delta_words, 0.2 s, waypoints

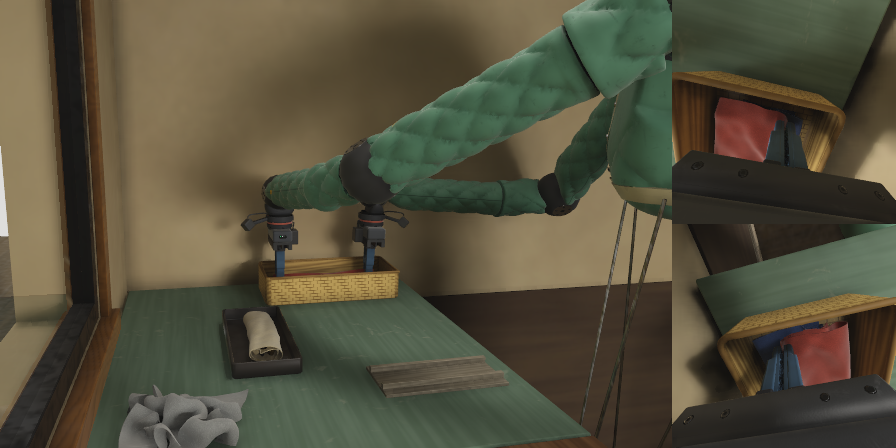R 86 420 1622, -5 100 -1, 23 0 -97, 3. L -140 418 1573, -1 100 0, -22 -1 97, 2. Base. Camera 467, 0 18 98, 100 -1 0

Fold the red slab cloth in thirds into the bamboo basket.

R right 2 up 21 near 8 cw 1 tipleft 1 open 1 L right 1 up 22 near 10 tipaway 1 open 1 B500500500
